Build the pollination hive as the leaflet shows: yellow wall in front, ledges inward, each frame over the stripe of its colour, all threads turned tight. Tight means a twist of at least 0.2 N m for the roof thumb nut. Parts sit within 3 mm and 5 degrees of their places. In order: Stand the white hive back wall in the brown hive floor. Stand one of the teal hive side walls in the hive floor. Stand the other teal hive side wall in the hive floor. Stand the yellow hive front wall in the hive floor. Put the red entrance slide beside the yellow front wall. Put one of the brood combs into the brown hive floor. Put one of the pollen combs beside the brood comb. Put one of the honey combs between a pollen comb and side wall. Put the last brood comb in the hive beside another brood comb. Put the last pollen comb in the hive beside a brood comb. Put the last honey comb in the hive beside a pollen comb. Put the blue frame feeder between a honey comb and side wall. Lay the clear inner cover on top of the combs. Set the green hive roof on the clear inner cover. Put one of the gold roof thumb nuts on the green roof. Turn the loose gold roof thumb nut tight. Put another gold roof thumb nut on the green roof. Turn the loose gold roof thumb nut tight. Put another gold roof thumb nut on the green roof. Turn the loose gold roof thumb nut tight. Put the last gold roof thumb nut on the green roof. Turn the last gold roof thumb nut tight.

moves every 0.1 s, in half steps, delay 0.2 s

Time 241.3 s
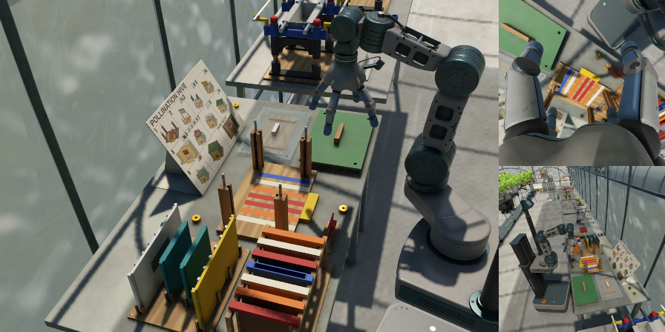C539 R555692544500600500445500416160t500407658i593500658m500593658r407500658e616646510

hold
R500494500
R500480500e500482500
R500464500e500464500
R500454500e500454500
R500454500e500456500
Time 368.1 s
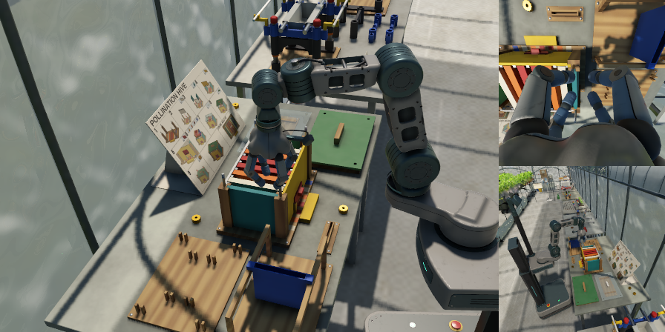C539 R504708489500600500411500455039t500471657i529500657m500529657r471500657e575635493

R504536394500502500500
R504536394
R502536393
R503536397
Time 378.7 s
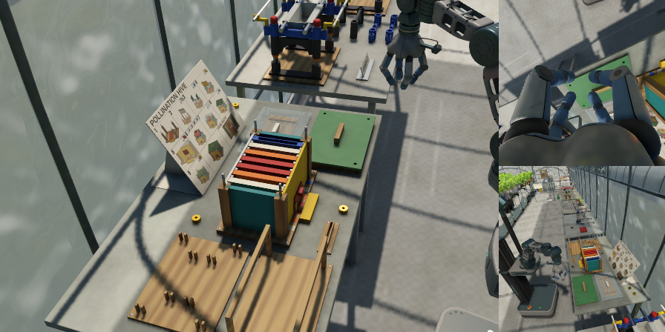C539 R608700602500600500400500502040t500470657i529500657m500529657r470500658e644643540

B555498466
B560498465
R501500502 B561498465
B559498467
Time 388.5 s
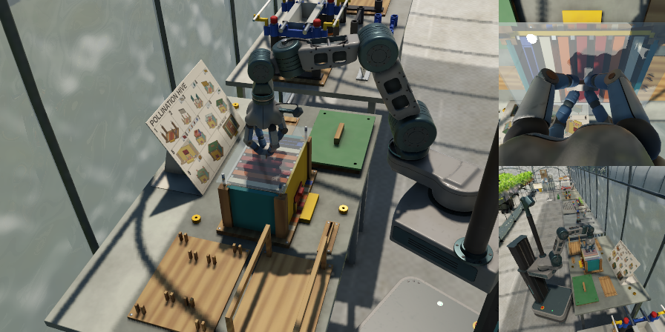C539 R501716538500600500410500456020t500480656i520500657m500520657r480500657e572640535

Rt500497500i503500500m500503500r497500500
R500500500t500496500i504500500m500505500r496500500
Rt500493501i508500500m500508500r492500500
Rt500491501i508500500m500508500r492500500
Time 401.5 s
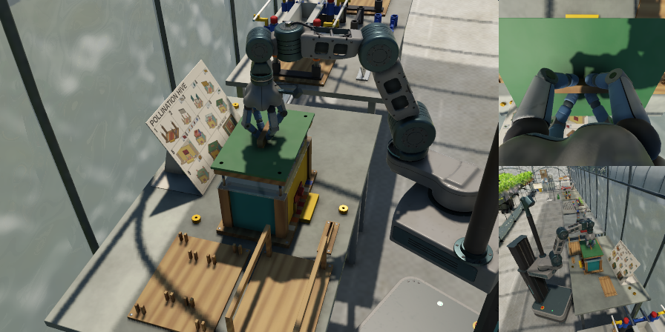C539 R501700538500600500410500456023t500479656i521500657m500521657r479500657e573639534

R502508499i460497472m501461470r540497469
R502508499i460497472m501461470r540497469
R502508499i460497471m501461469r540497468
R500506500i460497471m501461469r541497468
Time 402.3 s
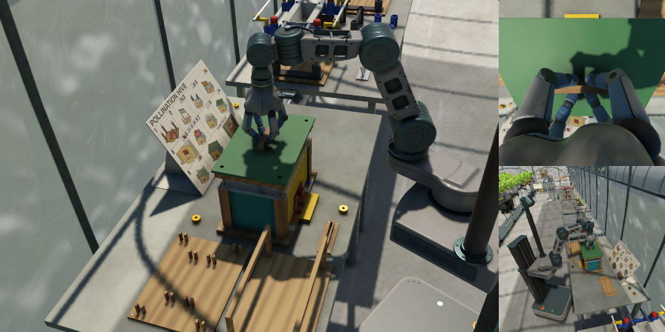C539 R501703537500600500410500457023t500479656i521500657m500521657r479500657e573639534

R502502499i460497471m501461470r540497468
R503512501i460497471m501461470r540497468
R501522502i460497471m501461470r540497468
R500530500i460497471m501461470r540497468
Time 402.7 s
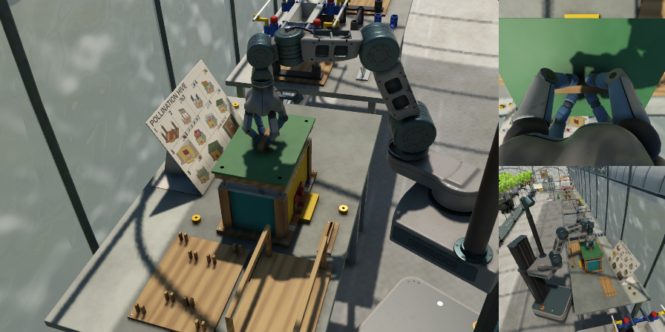C539 R501705537500600500410500457023t500479656i521500657m500521657r479500657e573639535

R500532500t500515493i476498487m501476486r525498485
R501524502t500501499i498500499m500498499r502500499
R501512502t500498500i502500500m500502500r498500500
Rt500496500i504500500m500504500r496500500
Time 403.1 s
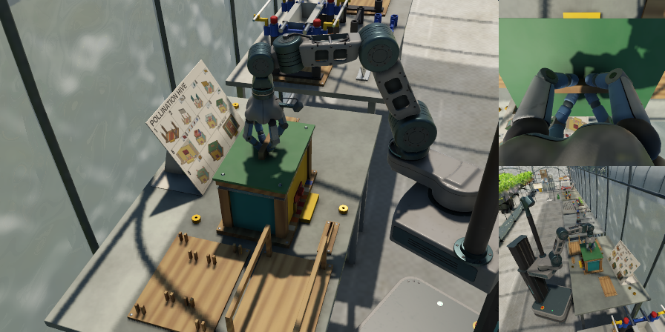C539 R501711538500600500410500456025t500478657i522500657m500522657r478500657e573640535

Rt500495500i506500500m500505500r494500500
Rt500494501i506500500m500506500r494500500
Rt500495501m500505500r495500500
R502492499i503500500
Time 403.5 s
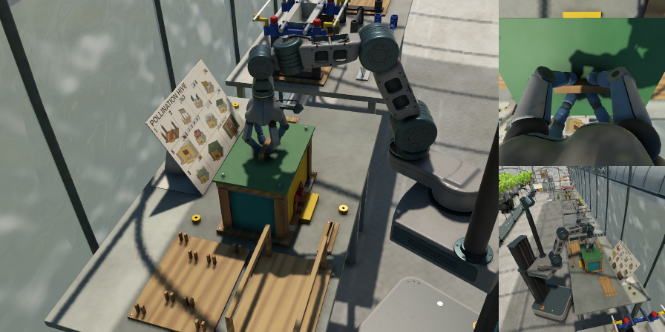C539 R501712538500600500410500456036t500472657i528500657m500527657r472500657e573640535

R500476500t500499500
R506458498
R521442494500498500500
R547444487500496500500
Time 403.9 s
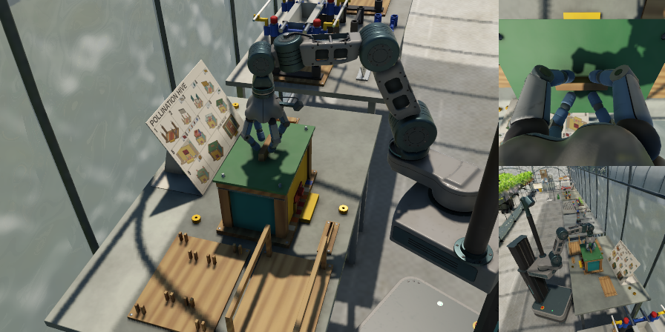C539 R501707537500600500410500457042t500470657i531500657m500530657r470500657e573639535

R578464479500496500500
R595494474500496500500
R600522474
R594544477499500498500
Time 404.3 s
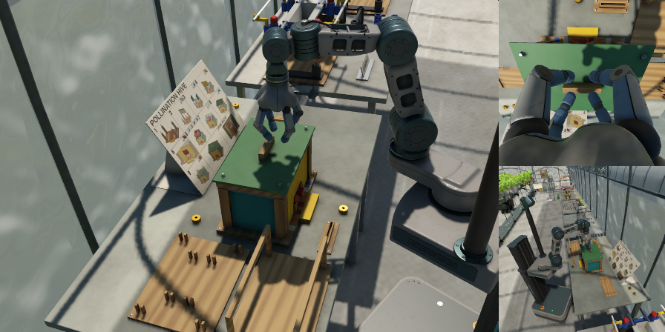C539 R516699533499600500411499454042t500470657i531500657m500530657r470500657e588635535

R588558477499504498500
R580568480499506498500
R570578482499508498500
R561586486499510498500
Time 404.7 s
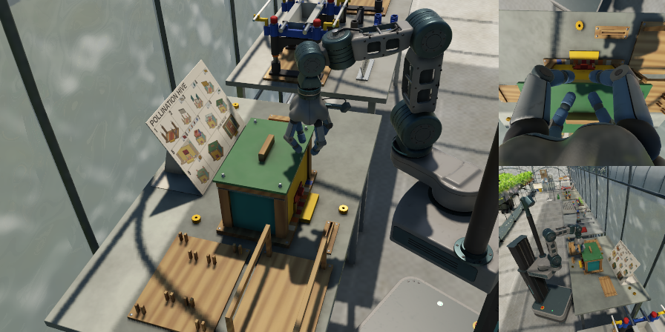C539 R534711529499600500410499456042t500470657i531500657m500530657r470500657e605633537

R555592486499508498500
R549596489499508498500
R546598490498508501500e490500508
R544596491498508501500e479500511
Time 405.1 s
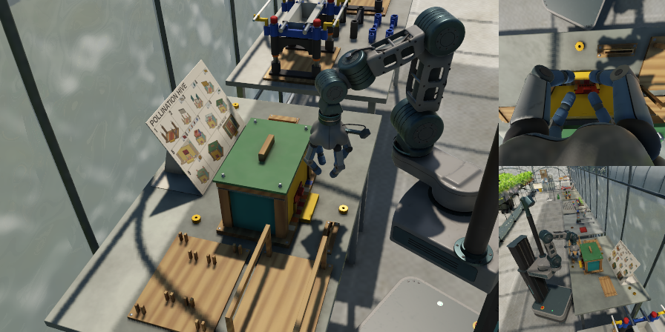C539 R546731526500600501408500462042t500470657i531500657m500530657r470500657e609633538

R543592493500508500500e467502505
R535582495500506500500e464506497
R522562495498504501500e469510493
R512538497e481508495
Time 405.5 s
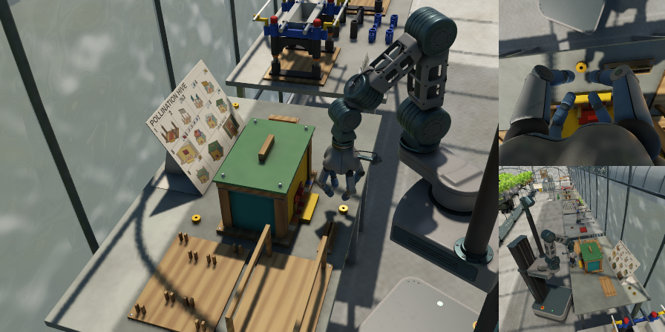C539 R555751524500600501406500467042t500470657i531500657m500530657r470500657e603634539

R506516498500502500500
R502502499
hold
hold
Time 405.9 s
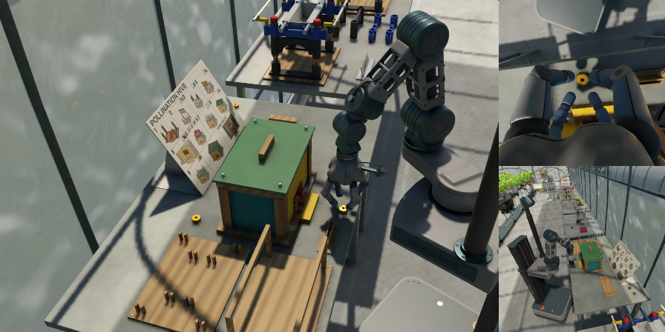C539 R557755523500600500405500469042t500470657i531500657m500530657r470500657e600635538

hold
R498510501
R498520501
R500528500e481512495
R500530500t500506500i494500500m500495500r506500500e481516497
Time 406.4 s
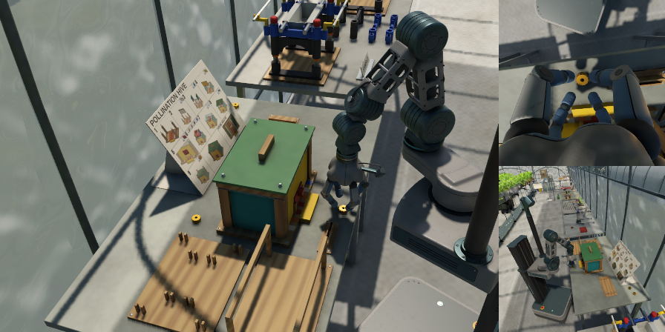C539 R556758524500600500405500468042t500470657i531500657m500530657r470500657e598635537

R501528502t500512500i488500500m500489500r512500500e481514497
R500524500t500512500m500489500e481510497
R500516500t500512500i488500500m500488500r512500500e488506498
Rt500501500i496500500m500496500r503500500e501504497
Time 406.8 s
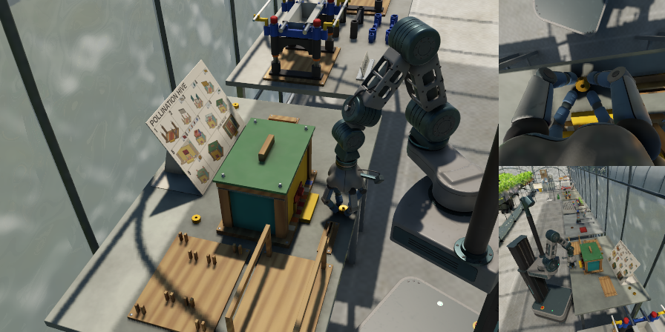C539 R556764524500600500405500469024t500479658i522500658m500523657r478500658e594638536

Rt500503497i494500496m500494496r506500496
Rt500507495i488500493m500488493r512500493
R500502500t500510494i485500491m500486491r514500491
R501484502500498500500i486500493m500486493r513500493
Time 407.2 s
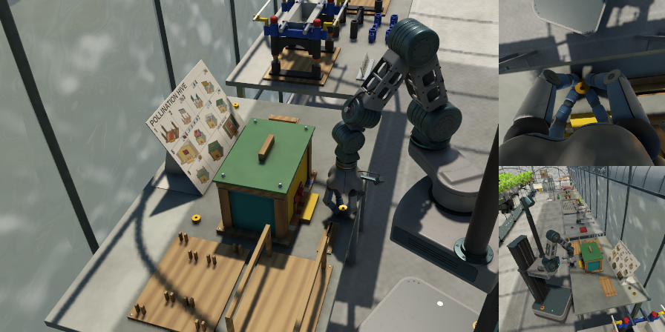C539 R556764524500600500405500468022t500480657i521500657m500521657r480500657e594639536

R497462503500492500500t500508496
R493436514500468500500
R489416526500442500500
R485402536500424500500
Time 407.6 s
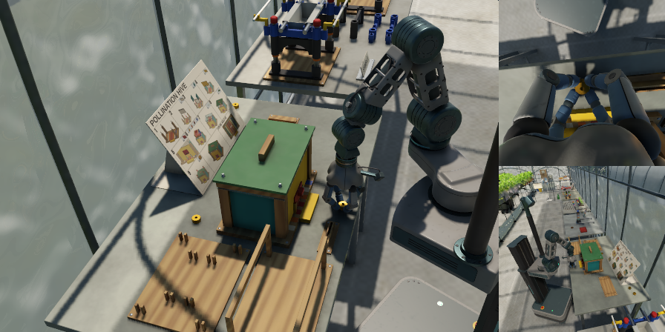C539 R556756525500600500409500459021t500481656i520500657m500521657r480500657e600636538

R481396538500416500500
R479396539502410499500
R480396541502408499500
R477398544502408499500
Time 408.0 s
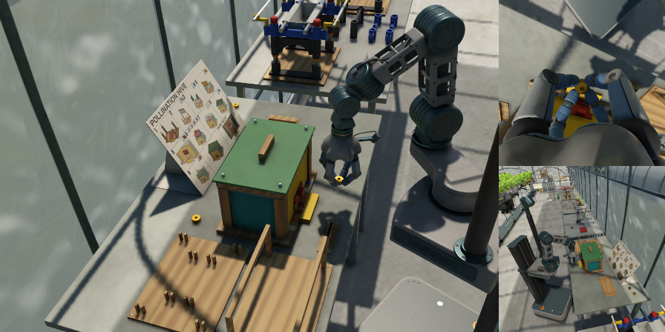C539 R552735532499600500448499415021t500481656i520500657m500521657r480500657e614634543

R474400547502408499500
R467406552502410499500
R461412557502410499500
R451424565502408499500
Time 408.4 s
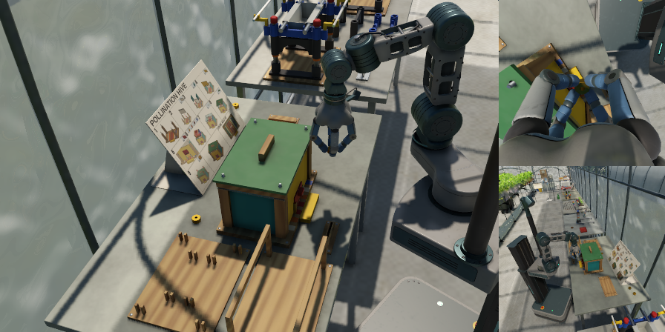C539 R547714542499600500512500401021t500481656i520500657m500521657r480500657e617633545

R445440572500406500500
R446478574500408500500
R451512570502418499500
R467534546502444499500
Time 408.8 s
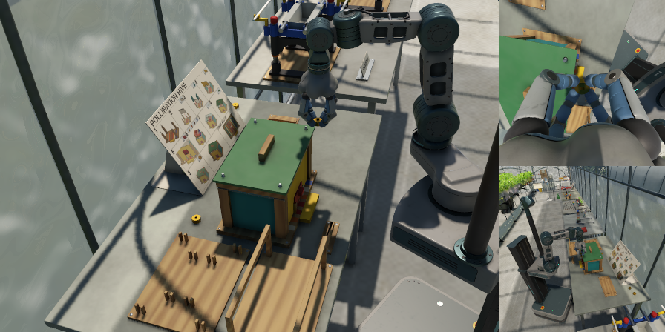C539 R536702557500600499571500430021t500481656i520500657m500521657r480500657e608635547

R481538523501472502500
R495526509501490502500
hold
hold
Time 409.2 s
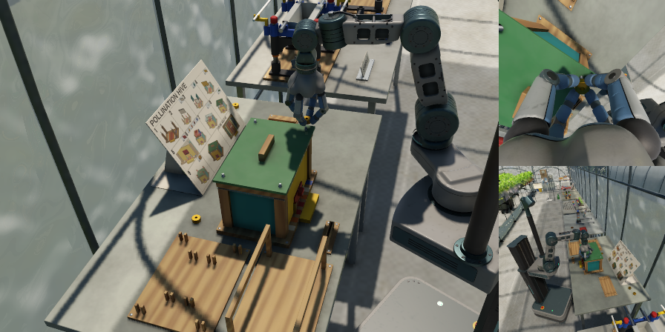C539 R532708563500600499587500452021t500481656i520500657m500521657r480500657e602636549

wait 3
R499500498
hold
R499500498
hold
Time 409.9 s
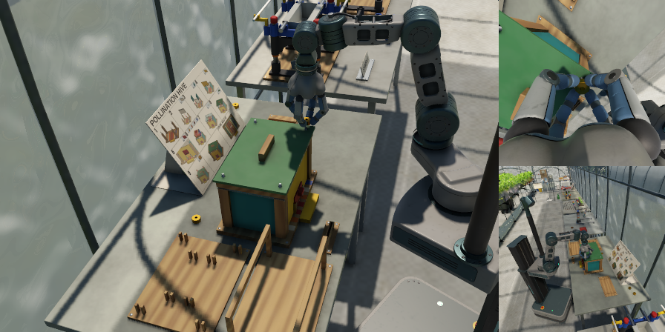C539 R531708563500600500587500452021t500481656i520500657m500521657r480500657e602636549

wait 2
R500508500t500509496i484500492m500484492r515500493
R500518500i483500491r515500492
R500522500
R500520500500504500500r516500492
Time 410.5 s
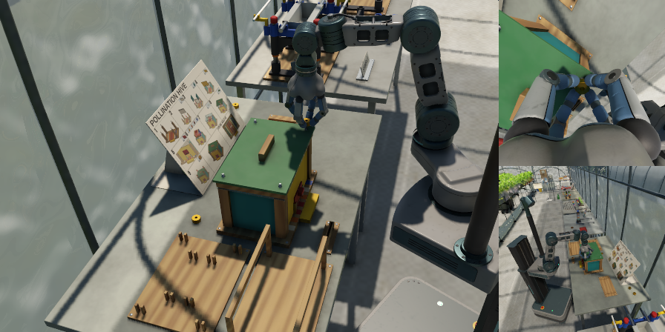C539 R531710563500600500587500452021t500481656i520500657m500521657r480500657e602636549

R500510500500526500500
R500504500500552500500e502504504
R502500499500580500500
R502500499500602500500
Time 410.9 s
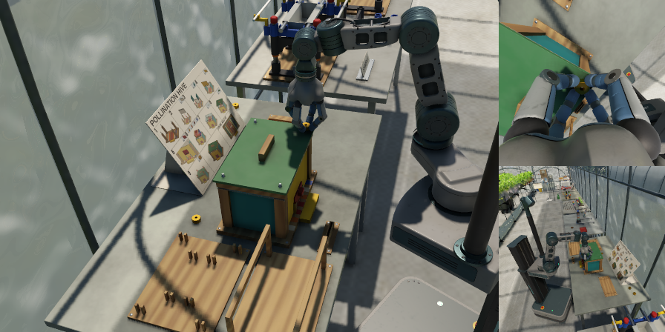C539 R531713563500600500577500436021t500481657i520500657m500521657r480500656e601637549

R500500500500612500500
R500500500500614500500
R500500500500614500500
R500500500500614500500
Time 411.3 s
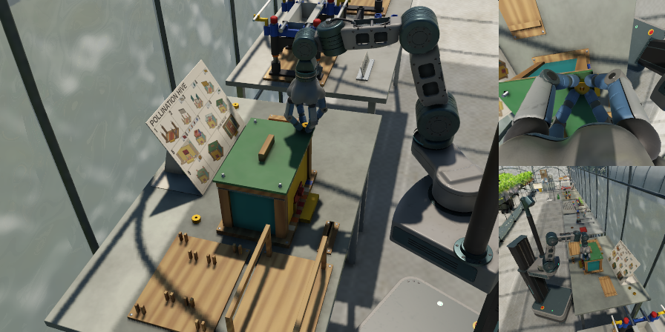C539 R531713563500600500509500400021t500481657i520500657m500521657r480500657e601636549

R500498500500614500500
R500498500500614500500
R500500500500614500500
R500500500498614501500e499500503
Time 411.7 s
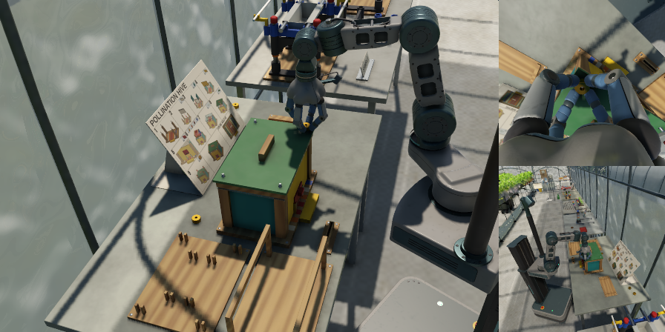C539 R531713563500600500432500426021t500481657i520500657m500521657r480500657e601636548

R500498500498614501500
R500498500500614500500
R498498501500614500500
R498498501500614500500
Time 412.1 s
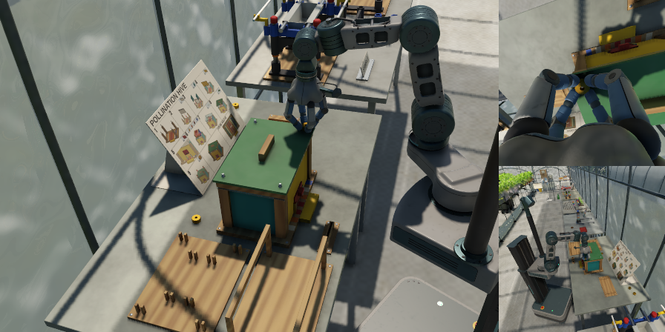C539 R531713563500600500400500501021t500481657i520500657m500521657r480500657e601635547

R500498500500614500500
R498498501500616500500
R498498501500616500500
R500498500500614500500e502498499
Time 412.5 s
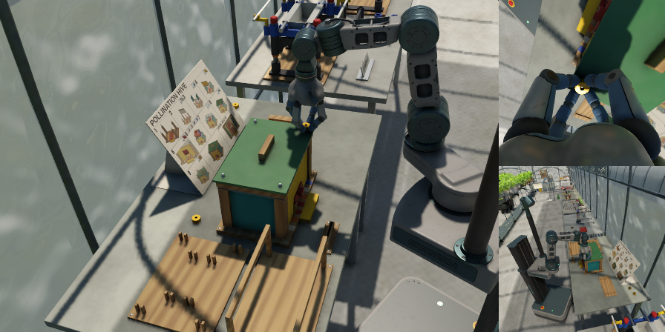C539 R531713563500600500434500575021t500481657i520500657m500520657r480500657e600635546

R501498502500614500500
R501498502501614502500
R501498502500614500500
R501498502500614500500
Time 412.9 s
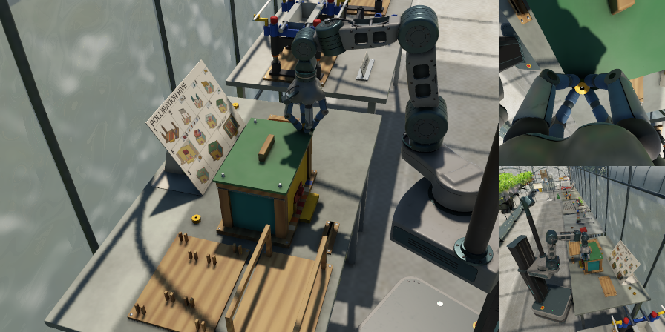C539 R531713563500600500511500599021t500481657i520500657m500520657r480500657e600634545

R501498502500614500500
R501498502500614500500
R501498502500614500500
R501498502500612500500t500507496i487499493m500488494r512499494e499500492
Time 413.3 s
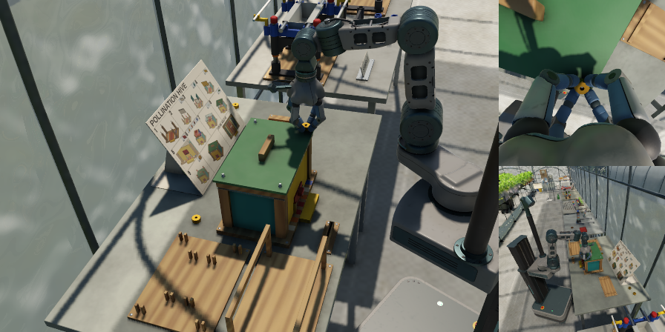C539 R531713563500600500581500558021t500481657i520500657m500520657r480500657e599634543

R503498501502594499500t500502499i496500498m500496498r504500498
R503498501500566500500t500499500i501500500m500501500r499500500
R500498500500514500500t500497500i503500500m500503500r497500500
R500498500500462500500t500495500i505500500m500505500r495500500
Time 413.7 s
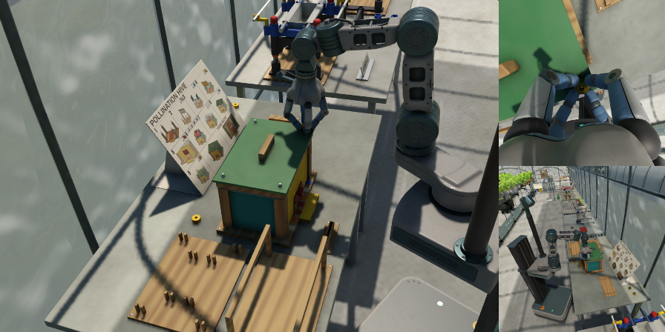C539 R531713563500600500600500495023t500480657i521500657m500521657r479500657e598634541

R500500500500420500500
R502500499500396500500t500497500m500502500
R502500499500386500500t500498500i502500500m500501500r498500500
R499500498500384500500m500501500
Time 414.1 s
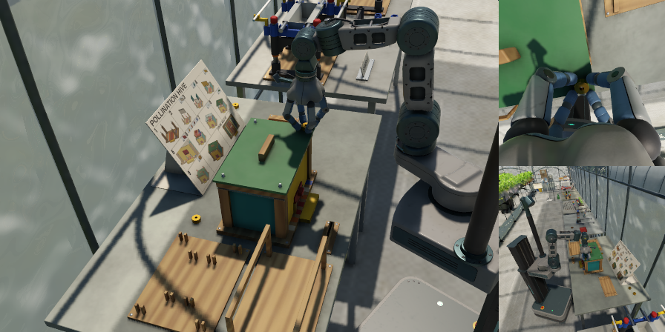C539 R531713563500600500591500542032t500475657i525500657m500526657r475500657e599634542

R499500498500384500500t500498501i502500501
R500500500500384500500m500501501
R501500502500384500500r499500501
R500500500500384500500
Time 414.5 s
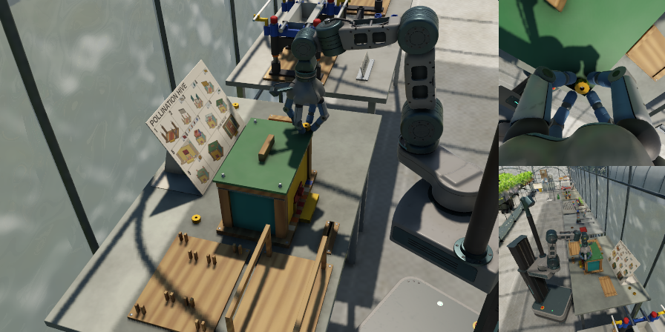C539 R531713563500600500528500596035t500473657i527500657m500527657r473500657e599634544

R500498500500384500500e506504515
R500498500500386500500
R501500502500386500500
R500500500500384500500
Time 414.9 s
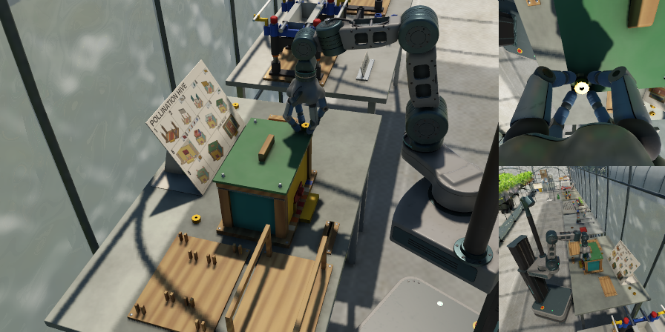C539 R531713563500600500447500585036t500472658i528500658m500527658r472500658e600635546

R500500500500384500500
R501500502500386500500
R500500500500386500500
R500500500500384500500
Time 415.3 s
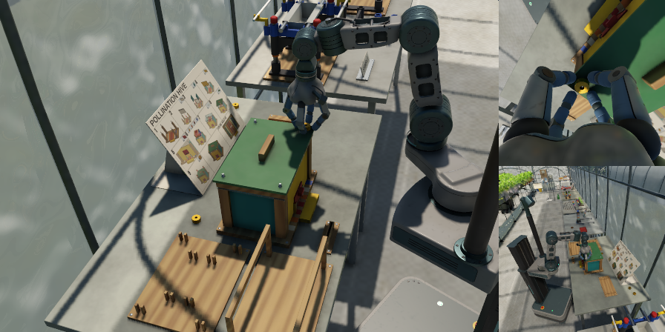C539 R531713563500600500401500516036t500472658i528500658m500527658r472500658e601635547

R500500500500384500500
R500500500500386500500
R500500500500386500500
R500498500500384500500
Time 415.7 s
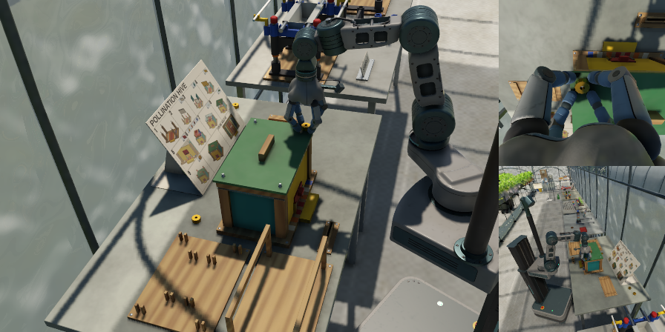C539 R531713563500600500422500437036t500472658i528500658m500527658r472500658e601636548

R500498500500384500500
R500500500500384500500
R500500500500384500500
R500500500501386502500
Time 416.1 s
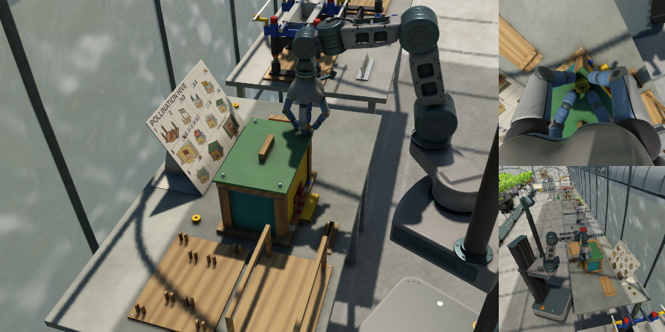C539 R531713563500600500496500400036t500472658i528500658m500527658r472500658e601636549

R500500500501386502500
R502500499500388500500t500507500i493500500m500493500r507500500
R499500498500406500500t500513500i487500500m500487500r513500500
R500498500500430500500t500513500i487500500m500487500r513500500
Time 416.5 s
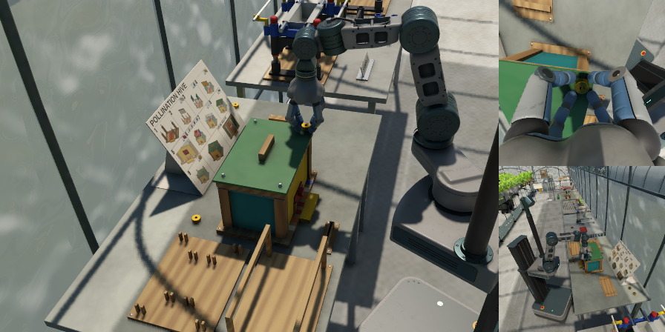C539 R531713563500600500572500430034t500474658i527500658m500526658r473500658e601637549

R500498500500460500500t500502499i498500499m500498499r502500499
Rt500504495i493500494m500492494r508500494
Rt500509493i485500490m500485490r515500490
Rt500512494i482500490m500482490r518500490
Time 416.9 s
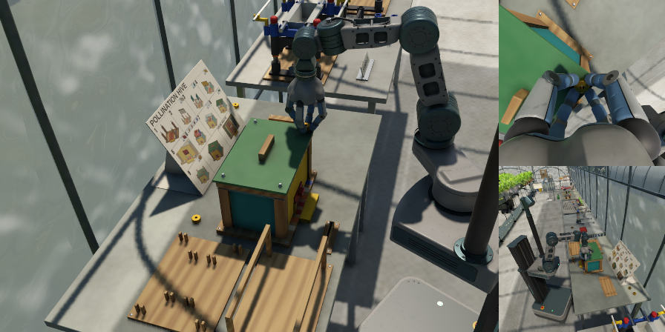C539 R531713563500600500591499458023t500479658i521500658m500521658r479500658e601637549

Rt500507497i489500495m500488494r511500495
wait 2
R501494502
hold
Ri488500495m500487494r512500494
Rt500509496i486500493m500485493r514500493
Rt500510495i485500492m500484491r516500491
R500494500501514502500i484500491m500483491r517500491
R500494500501538502500
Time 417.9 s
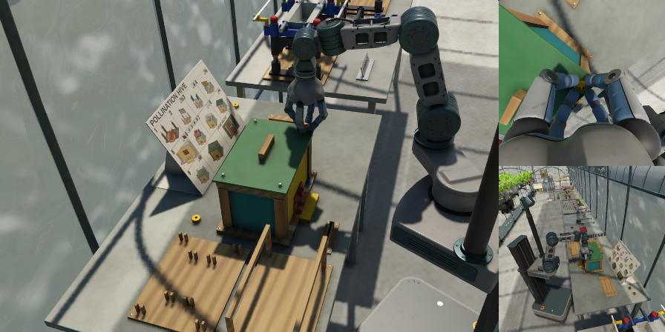C539 R531713563500600500591499458021t500480657i520500657m500520657r480500657e601637549

R500494500500568500500i484500492
R500494500500594500500e501502502
R500494500500610500500
R501494502500614500500
